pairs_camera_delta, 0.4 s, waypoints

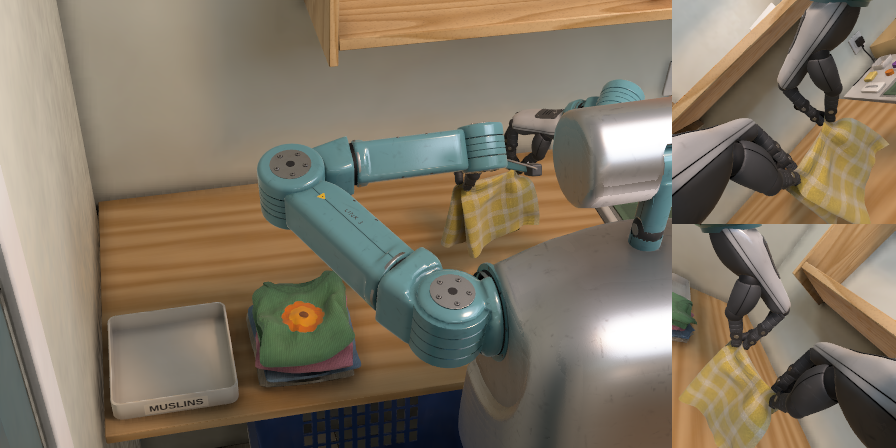R 305 -103 1656, -19 65 74, -73 -59 34, 0, tips 16 38 125, 22 52 126, 8 52 125. L 214 -75 1622, -2 60 80, 5 80 -60, 0, tips 17 -36 125, 22 -50 125, 5 -46 123. Base. Camera 1234, 1 -77 -64

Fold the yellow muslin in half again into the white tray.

R: position x=+2 y=-25 z=-20 rotation rx=+2.5 ry=+6.4 rz=+7.8 thumb thumb_x=+4 thumb_y=+35 thumb_z=-18 index index_x=-4 index_y=-25 index_z=-13 middle middle_x=-2 middle_y=-11 middle_z=-7 | L: position x=-5 y=-35 z=-8 rotation rx=+3.6 ry=+7.6 rz=+6.0 thumb thumb_x=+2 thumb_y=-35 thumb_z=-18 index index_x=-3 index_y=+23 index_z=-13 middle middle_x=+0 middle_y=+6 middle_z=-4
